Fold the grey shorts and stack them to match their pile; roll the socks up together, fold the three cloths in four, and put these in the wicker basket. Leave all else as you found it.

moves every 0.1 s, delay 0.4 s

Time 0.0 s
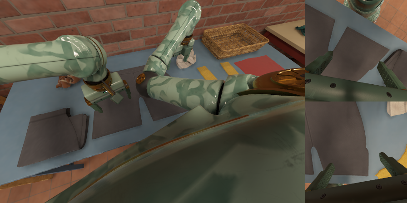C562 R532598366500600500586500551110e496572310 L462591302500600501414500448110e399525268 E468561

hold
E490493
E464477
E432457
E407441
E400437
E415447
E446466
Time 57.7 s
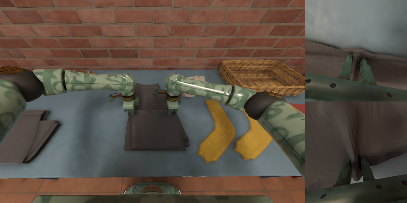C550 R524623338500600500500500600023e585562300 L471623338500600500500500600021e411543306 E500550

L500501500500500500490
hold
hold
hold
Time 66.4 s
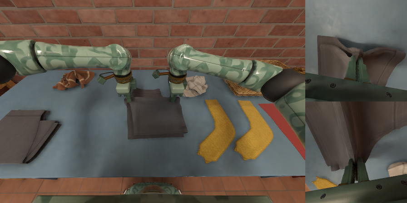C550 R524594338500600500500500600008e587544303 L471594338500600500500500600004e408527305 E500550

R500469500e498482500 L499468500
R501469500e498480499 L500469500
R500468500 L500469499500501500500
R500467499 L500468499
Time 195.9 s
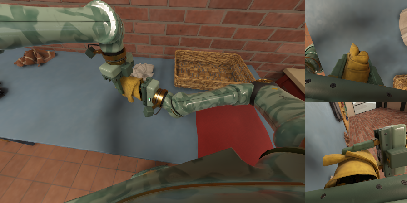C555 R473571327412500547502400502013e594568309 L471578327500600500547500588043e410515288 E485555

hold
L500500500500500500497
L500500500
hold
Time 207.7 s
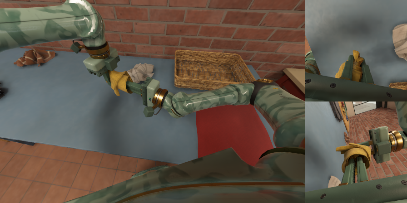C555 R473571327412500547501400502007e594568309 L456578335500600500547500589015e403518285 E485555

L491499504
L494500502
hold
L500499500
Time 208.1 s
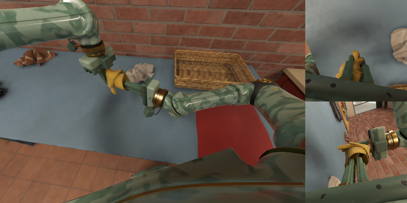C555 R473571327412500547501400502007e594568309 L452578337500600500547500588015e402519285 E485555

hold
hold
hold
hold
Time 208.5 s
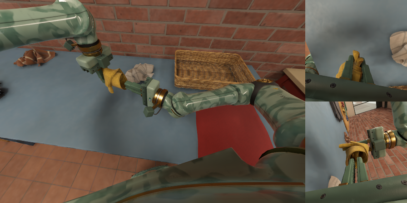C555 R473571327412500547501400502007e594568309 L449578338500600500547500589015e401520284 E485555

hold
hold
hold
hold
hold
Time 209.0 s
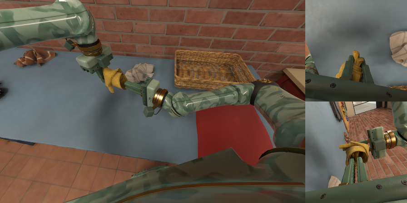C555 R473571327412500547501400502007e594568309 L449578339500600500547500589015e401519284 E485555

hold
R500499499500499500500
R499498498503498499500
R497495495509496498500
R495492492515494496500e500498501
R493489489521491494500e501496501
R492488485527488493500e501494502
R492488482532486493500e501492503
R493488478538485493500e501491504
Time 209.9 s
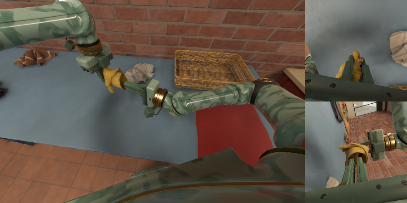C555 R473570326410499544500400497007e594567310 L449578339500600500547500589015e401519284 E485555

R494490475543483493500e501490504
R496493472548481493500e501489504
R499497470552479494500e501488504
R504503470556477495500e501487504
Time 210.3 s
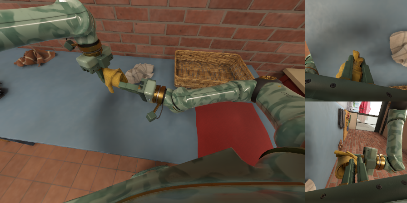C555 R469566320404495527493410458007e594565311 L449578339500600500547500589015e401520284 E485555

R509509472559475496500e502486504
R514513475560473498500e501485504
R519519480561470499500e501484504
R525523486561467500500e501484504
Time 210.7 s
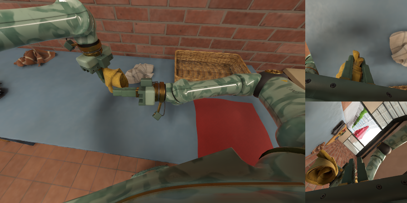C555 R467563308400498497504459409007e594560313 L449578339500600500547500589015e401520284 E485555

R531526493559464501500e502484503
R535527502556462500500e501483503
R538525510552460499500e500483503
R541523517549458498500e501485502
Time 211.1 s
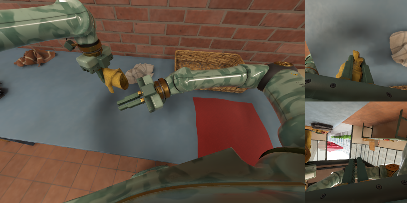C555 R474570297411527463545551427007e595552315 L449578339500600500547500589015e401520284 E485555

R542520524544458497500e500483502
R543516530541457495500e500484502
R542510532536459493500
R539505533531462492500
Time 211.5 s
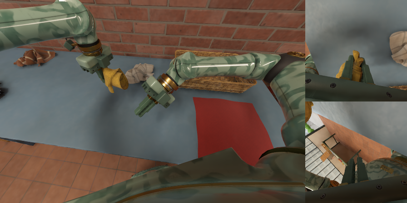C555 R487580298433559456563577507007e596546315 L449578339500600500547500589015e401519284 E485555

R537501533526465491500
R533497532522468490500
R529494529518472489500
R525493525514477490500
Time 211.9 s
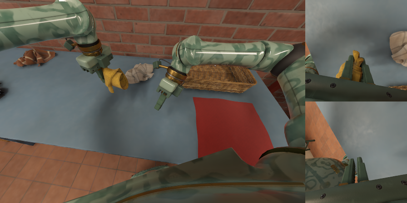C555 R506587310463588469538545581007e597540315 L449578338500600500547500589015e401519284 E485555

R519494519511482492500
R514494514508486493500
R509496509505491495500e498500501
R504497504
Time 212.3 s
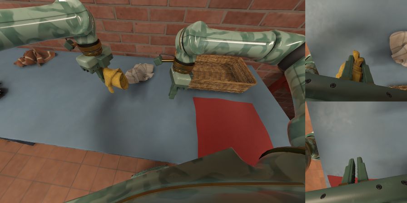C555 R521586323488599489497511599007e598535315 L449578338500600500547500589015e401519284 E485555

R502499501
hold
R500500499
hold
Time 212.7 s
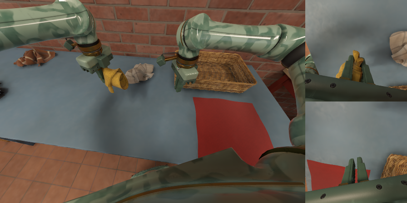C555 R527584330499600499476500597007e598534315 L449578339500600500547500589015e401519284 E485555

B501499497
B502495490
B504489479
B506483468
B508477458
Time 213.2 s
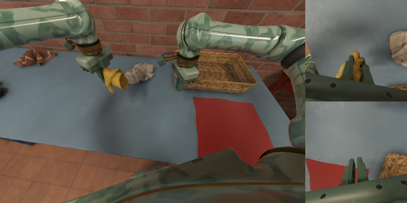C555 R528584330500600500476500597007e598534315 L449578338500600500547500589015e401519284 E485555

B509472448
B511468440
B512465434
B512462428
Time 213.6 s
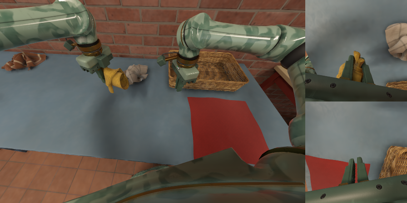C555 R528584330500600500476500597007e599534315 L449578339500600500547500589015e401520285 E485555

B512460424
B513458421
B513458421
B513458422
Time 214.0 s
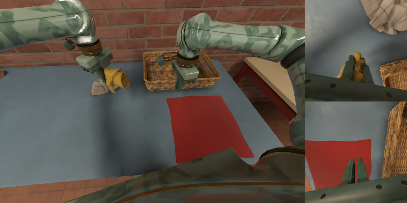C555 R528584330500600500476500597007e599534315 L449578339500600500546500589014e401519284 E485555

B513459424
L501499499500501500504 B512462429
L500499499 B511466435
B510470442
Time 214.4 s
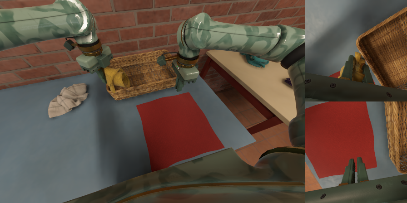C555 R528584330500600500476500597007e603534313 L449578338500600500546500589014e405519288 E485555

B509474450
B508478459
B506484470
B504490481
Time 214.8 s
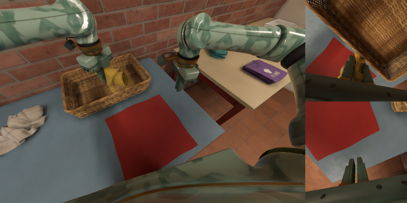C555 R528584330500600500476500597007e598534314 L449578338499600499547501588014e401519284 E485555

B502496491
hold
hold
hold
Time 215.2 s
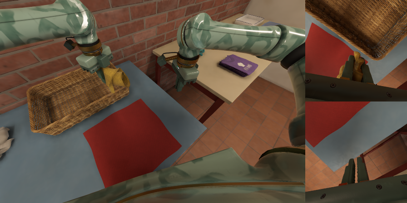C555 R527584330499600500476500597007e598534314 L449578338499600499547501588014e401519285 E485555

hold
hold
hold
hold
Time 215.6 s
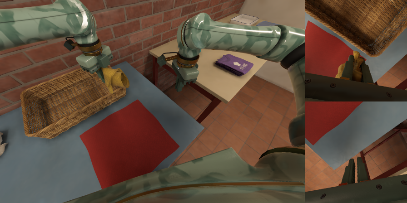C555 R528584330500600500476500597007e598534315 L449578339500600500547500588014e401519284 E485555

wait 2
E504500
E522496
E551488
E581481
E598477
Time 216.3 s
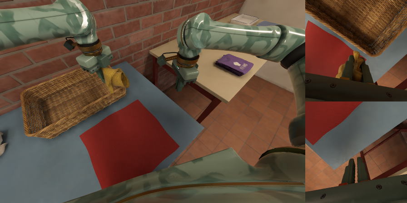C555 R528584330500600500476500597007e598534315 L449578339500600500547501588014e401519284 E485555

E594478
E569484
hold
hold
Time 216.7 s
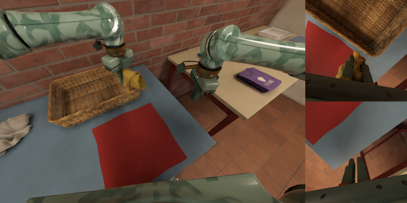C552 R553585317500600500504500600007e616535283 L480579347500600500570501572014e419520309 E501551

hold
hold
hold
hold
